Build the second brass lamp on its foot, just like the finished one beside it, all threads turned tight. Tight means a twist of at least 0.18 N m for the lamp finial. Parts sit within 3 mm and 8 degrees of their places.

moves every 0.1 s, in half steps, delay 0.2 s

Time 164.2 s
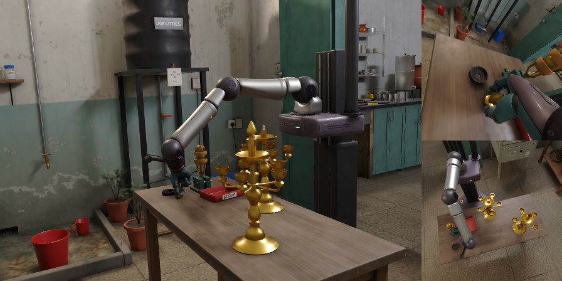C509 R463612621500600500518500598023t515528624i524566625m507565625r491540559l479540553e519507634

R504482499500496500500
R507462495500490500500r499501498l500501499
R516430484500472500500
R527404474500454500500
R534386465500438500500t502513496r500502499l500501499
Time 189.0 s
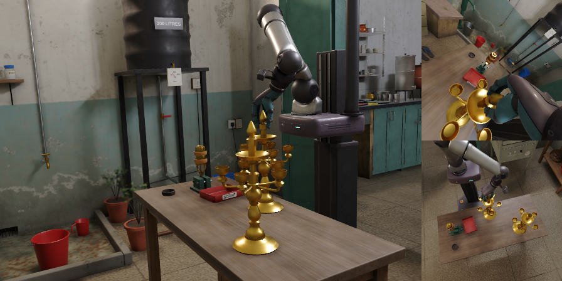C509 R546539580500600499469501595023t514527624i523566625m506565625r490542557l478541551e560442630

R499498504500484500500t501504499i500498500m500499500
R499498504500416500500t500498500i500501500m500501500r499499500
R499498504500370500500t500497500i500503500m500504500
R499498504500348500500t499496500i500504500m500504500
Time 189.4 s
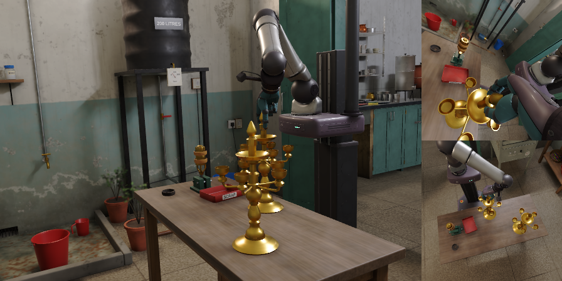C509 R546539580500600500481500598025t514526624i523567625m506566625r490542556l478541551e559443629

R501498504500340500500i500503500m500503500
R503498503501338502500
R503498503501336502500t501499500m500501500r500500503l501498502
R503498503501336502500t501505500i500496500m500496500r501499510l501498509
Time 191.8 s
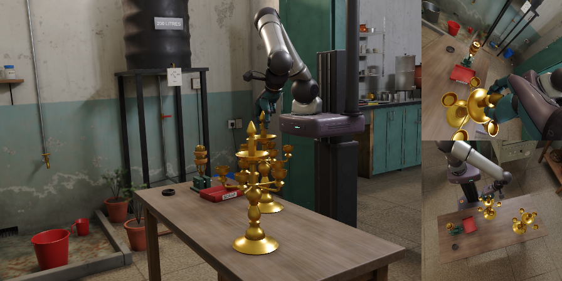C509 R546539580500600499490501599023t515528624i523567625m506565624r490542556l478542551e558445629

hold
hold
R499498504500498500500t503511497
R499498504500486500500t501505499i500498500m500499500
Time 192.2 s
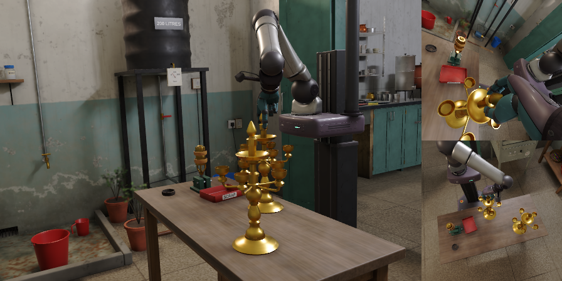C509 R546539580500600500500500600023t515528624i523567625m506565624r490543556l478542551e557445628

R499498504500446500500t500499500i500501500m500501500
R500500506500402500500t500497500i500503500m500503500
R499498504500364500500t500497500i500504500m500504500
R501498504500346500500i500503500
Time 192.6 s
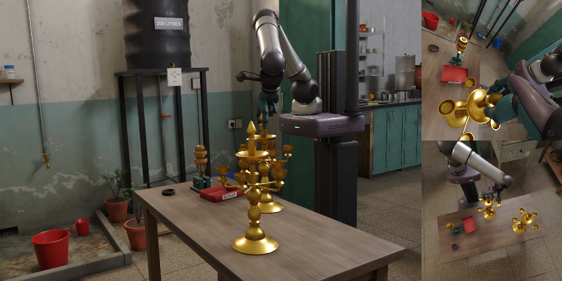C509 R546539580500600500480500598027t515525624i523568625m505567624r490543556l478542551e558444629

R501498504501338502500t500499500m500501500
R501498504501338502500t500499500r500499501l500499501
R503498503501336502500r500499502
R503498503501338502500t500505500i500495500m501497501r500498510l501498508
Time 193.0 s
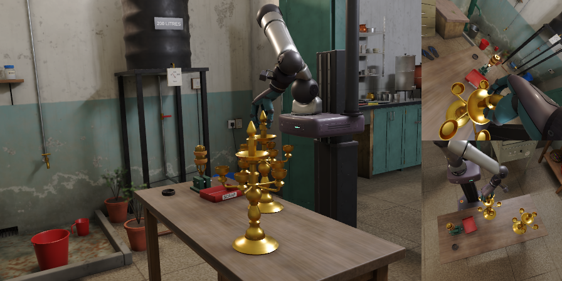C509 R546540580501600499420501560032t515524624i523571625m505569624r490543556l478542551e566436640

R503498503501340502500t500505500
R504498505501348502500t500499500i500495500m501496501
R502498506499386503500t500503499i500500499m500500499r500500501
R501498504498434501500t500508498i500498499m500499499r500500498l500500499
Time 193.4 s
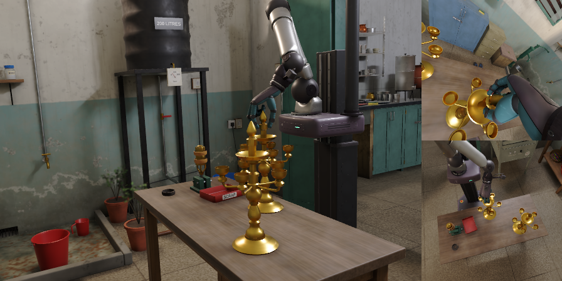C509 R546539580501600501405501470026t516525624i523566626m506566626r490540566l479539559e580429656

R501498502498478501500t501513497i499495498m500496498r500500497l500500497
R501498502498504501500t501512497i499494498r500500497
R501498502498546501500t500512497i499493498m500494498r500500497l501501497
R501498502497590499500r500500497
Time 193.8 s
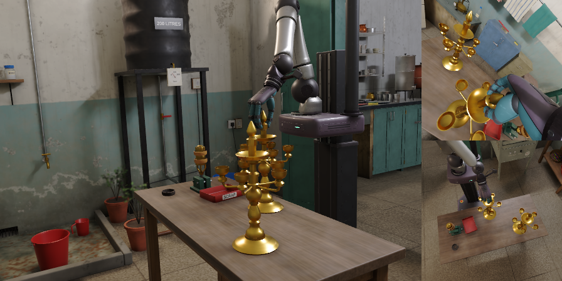C509 R546539580500600500417500445024t516528624i523567625m506566625r490540564l479539557e586428660

R500498500499630498500t501512497r500500497l501501498
R500498500500650500500r500500497l500500498
R501498502503658501500t503512497l500500498
R501498504503662501500i500495499r500501497l500500498
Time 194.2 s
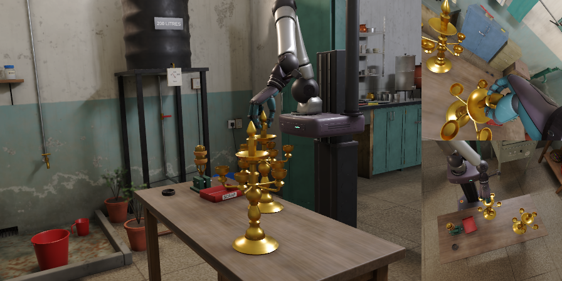C509 R546539580501600499401501487023t514528624i523566625m507566625r490540560l479540554e575430652

R501498504503662501500
R501498504503662501500
R501498504504662501500t504513497i499495499r499501499l500501499
R501498502504660499500
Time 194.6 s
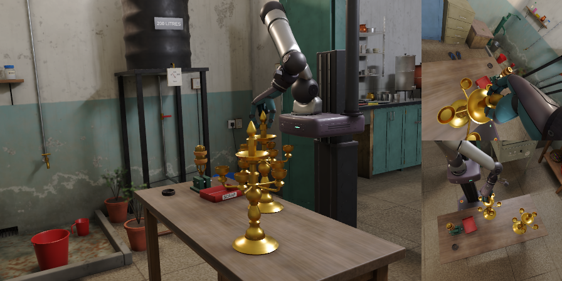C509 R546539580500600498424501565023t514528624i524566625m507566625r490541557l479540552e563439636

R501498502504622499500
R501498502502568499500t503511497m499496498r500501500
R499498504500490500500t501504499i500498499m500498499
R499498504500422500500t500499500i500501500m500501500r500499500
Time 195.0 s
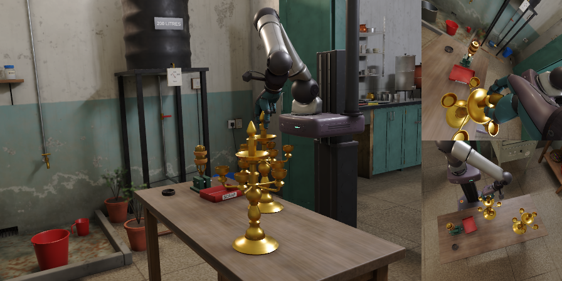C509 R546540580500600500494500600023t515528624i524566625m506565625r490542556l478541551e557445628

R499498504500374500500t500497500i500503500m501503500r500499500
R499498504500350500500t499497500i500504500m500504500
R501498504500340500500i500502500
R501498504500336500500i500501500
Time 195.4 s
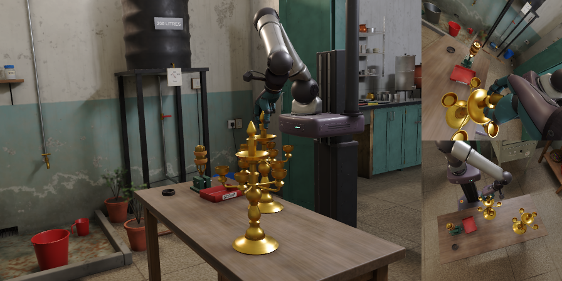C509 R546540580500600499447501585030t515524624i524569625m507568624r490541556l478541551e561441633

R503498503501336502500
R503498503501336502500t501503501i500498501m500498501r500499507l500498507
R503498503501340502500t501505501i500497501m500496501r500499510l500498509
R504498505501344502500t500502500i500495500
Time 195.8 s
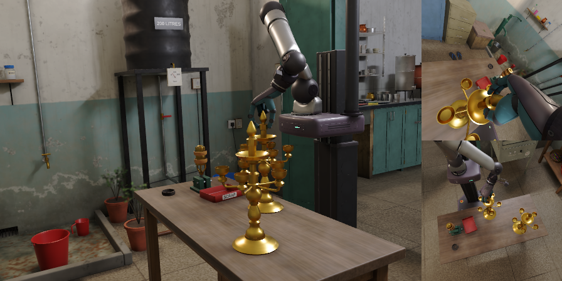C509 R546540580501600499401501515031t515524624i524569625m506569625r490541558l478540553e571432648

R502498506499376503500t500504498i500499499m500500499r500500503l501500502
R501498504499424503500t500508498i499498499m500499499r500501499l501500499
R501498502496470501500t501512497i499495498m500496498r500500497l501500497
R501498502498498501500t500512497i499493498r500500497
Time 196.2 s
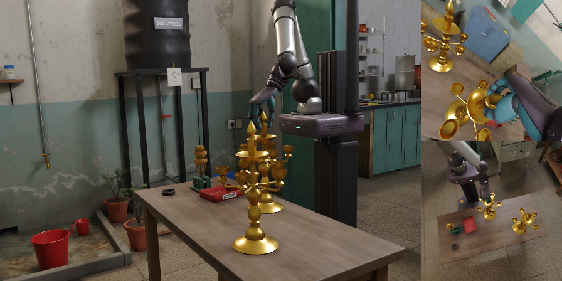C509 R546540580500600501415501448025t516527624i524568625m506567625r490540566l479539559e584428660

R501498502497536499500t500512497i499492498m500494498r500500497l501500497
R501498502500582500500r500500497
R500498500500624500500r500500497l500500498
R501498502500648500500r500500497l500500498
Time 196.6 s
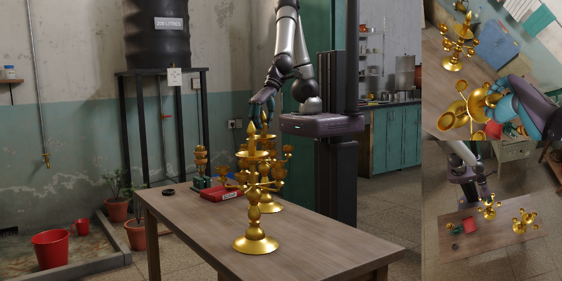C509 R546540580500600500413500452023t515528624i524567625m506566625r490540562l479539556e583428659

R501498502501658502500t502512497l500500498
R501498504501660502500t503513497i499494499r500501497l500501498
R501498504503662501500
R501500504503662501500
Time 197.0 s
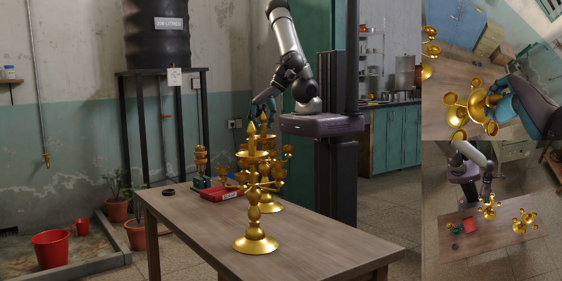C509 R546540580501600498406501534023t514527624i523566625m507566624r490540558l479540553e568434644

R501500504504662499500r499501499l500501499
R501500504504662499500
R501498504504630499500
R501498504502580499500t504513497r500501499l500501499
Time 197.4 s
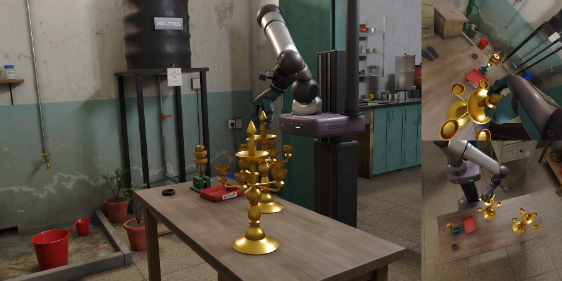C509 R546540580500600499464501593023t514527624i523566625m507565624r490541557l478541552e560442631

R501498504502506499500t502506498i500497499m500498499r500501500
R501498504500434500500t499500500i500501500m500501500r500499500l500499500
R501498504500382500500t499498500i500503500m500503500r500499501l500499501
R499498504500352500500t499496500i500504500m500505500
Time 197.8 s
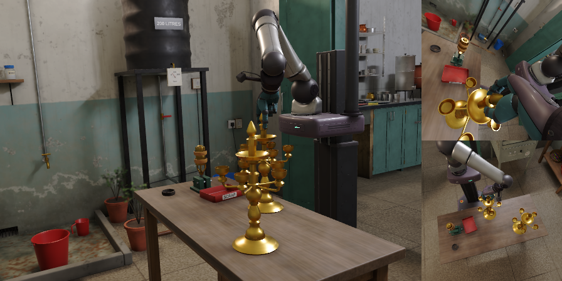C509 R546540580500600500491500600024t515526624i524566625m506565624r490542556l478542551e558444629

R501498504500340500500
R501498502500336500500m500501500
R501498502501336502500i500501500m500501500r500500502l501500502
R501498502501336502500t501502500i500499500m500500501r500499506l501498506
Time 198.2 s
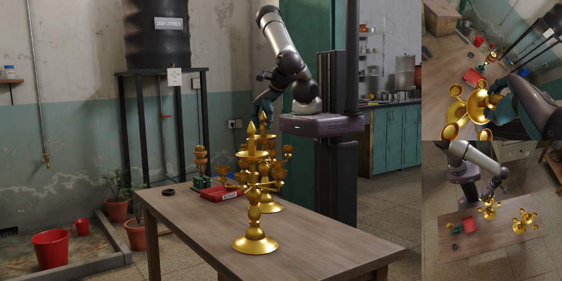C509 R546540580501600499419501559032t514523624i524570625m507570624r490541557l478541552e564437639

R503498503501338502500t501505500i500495500m500497501r500499508l501498507
R504498505500340500500
R505498507499368503500t500499500i500496500m500495500e599470569
R502498506t500503499i500500499m500499499e566484538
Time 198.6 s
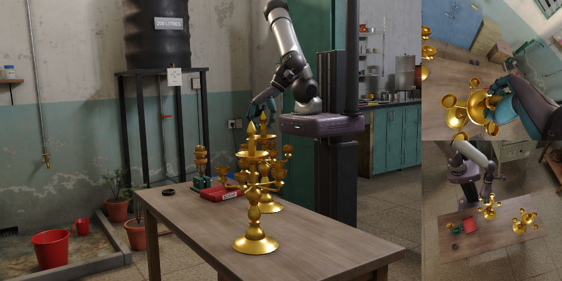C509 R546540580501600500401501487029t515524624i524567625m507569625r490540564l479539558e578429655

R501498504496464501500t500508498i499497499m500498499r500501498l500501498e534492513
R502498499498496501500t501514497i499494498m500496498r500500497l501500497
R500498500499532498500t501511497r500500497l501500497
R500498500500578500500t501511497i499492498m499494498r500500497l501501498
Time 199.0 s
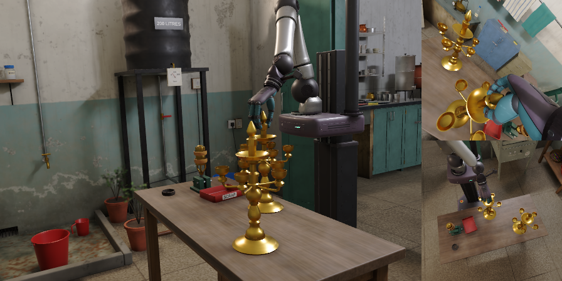C509 R546540580500600500416500445024t515528624i524567625m507566625r490540564l479539558e586427660

R500498500500618500500r500500497l501500498
R500498500498646501500r500500497l500500498
R501498502501658502500t503512497l500500498
R503498503501662502500i499494499m500496499r500501497l500500498
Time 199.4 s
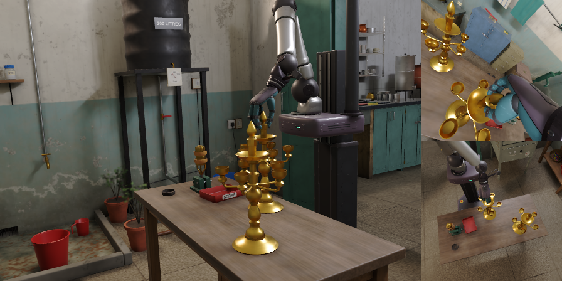C509 R546540580501600499400501490023t514527624i524566625m506565624r490540560l479540555e576430653

R503498503503662501500
R503498503503662501500t504513497r500501498l500501498
R501498504504662499500
R501500502504662499500
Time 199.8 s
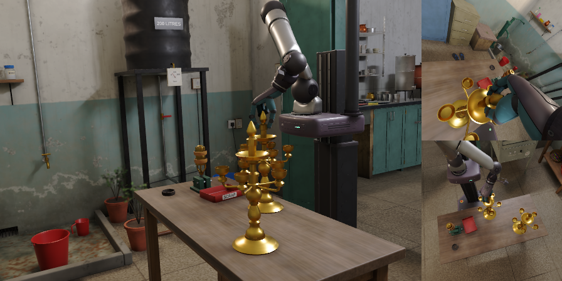C509 R546540580500600498427501568023t514527624i523566625m506565625r490541557l479540552e564438637

R501498502504638499500r500501499l500501499
R501498502502592499500
R501498504502548499500
hold
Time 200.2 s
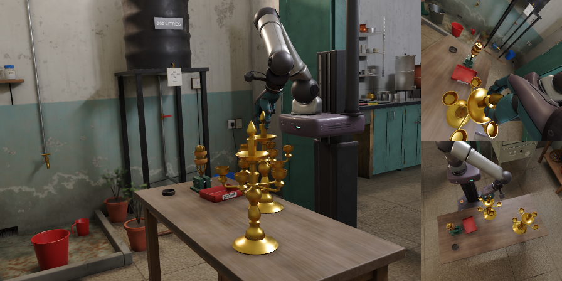C509 R546540580500600500487500599023t514527624i523566625m506565625r490542556l478541551e557445628

Rt503511498i499495499m500497499r499501500
Rt503509498m500498499
Ri500496499
R499498504500498500500t501504499i500498499m500499499
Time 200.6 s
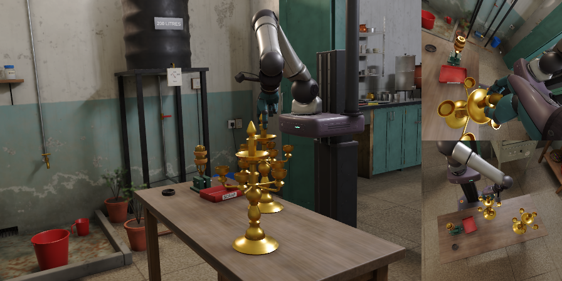C509 R546540580500600500501500600023t514527624i523566625m506565625r490542556l478542551e557445628

R499498504500496500500t500501500i499500500m500499500
R499498504500468500500t500498500i500502500m500502500r501500500
R501500504498422501500t500497500i500504500m500504500
R501500504498380501500m500504500
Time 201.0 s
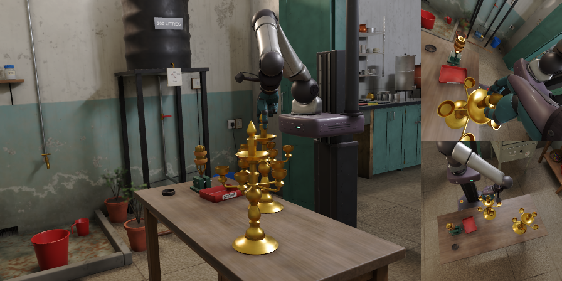C509 R546540580500600500494500600027t514525624i523567625m506566625r490543556l478542551e557445628

R503498503498352501500
R503496501501342502500i500502500m500502500r499499501l500499501
R503496501501338502500r499500503
R501498502501336502500t501499500r500499504l501498505
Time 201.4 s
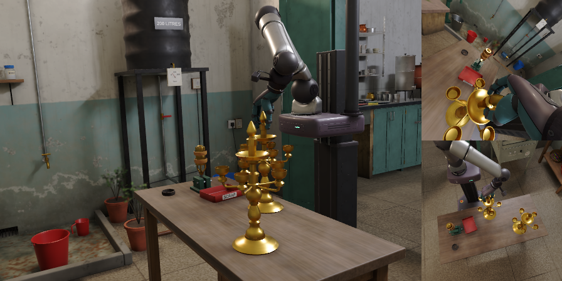C509 R546540580500600499427501569032t514523624i523571625m506570625r490542557l478541551e562439635

R501498504501336502500r500499503l501499504
R501498504501336502500t501504500i500495500m501496500r500498507l501499507
R504498505501340502500
R504498505501364502500t500501500i500495500m500496500
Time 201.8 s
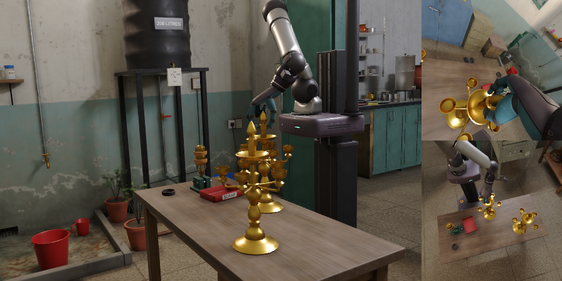C509 R545540580501600500401501489030t515524624i524569625m506569625r490540564l479539558e574431651

Rt500501500i500500499m500501500
R501498502498460501500t500505499i500498499m500499500r500500499l500500499
R502498499496492501500t501511498i499495499m500497499r500500497l500500497
R501498502497526499500l501500497
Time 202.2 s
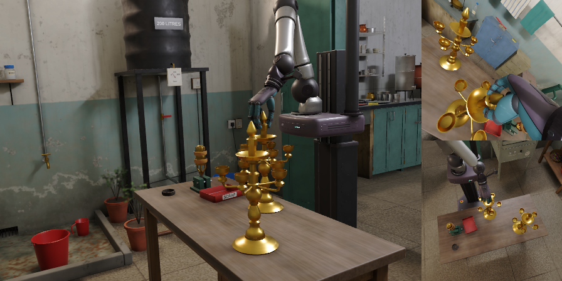C509 R546540580500600501417501445026t515527624i524568625m506567625r490540565l479539559e585428660

R501498502498572501500t501507498m500498499r500500497l501501497
R500498500499616498500t501508498i500494499m500496499r500500497
R500498500500644500500t501509498l500500498
R501498502501656502500t502511498i499494499m500495499r500500497l500500498
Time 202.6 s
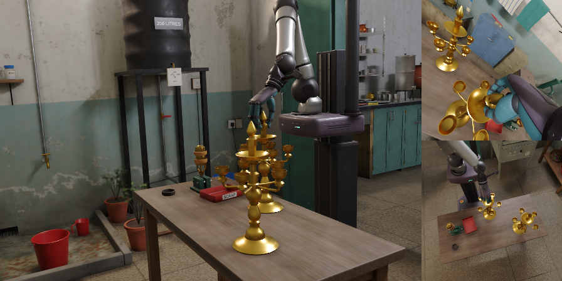C509 R546540580501600500405501469024t515527624i524567625m506566625r490540562l479540556e580429657

R501500504503662501500t503513497i499494499l500500498
R503500503503662501500t504514496r500501497l500501498
R503500503503662501500l500501498
R503500503504662501500i499494498m499495498l500501498
